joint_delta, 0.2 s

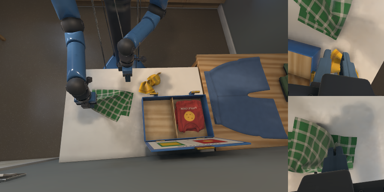R joints -8 14 84 -1 -93 8, 536 -153 158, 8 0 -100, 0 -100 0, 3. L joints -33 -7 112 -6 -95 -58, 388 49 178, 21 0 -98, -98 -1 -21, 20. Torso joints 832. Base. Camera 751 64 947, -31 9 -95, 6 100 7

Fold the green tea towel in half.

R494485563496479505497 B500500500
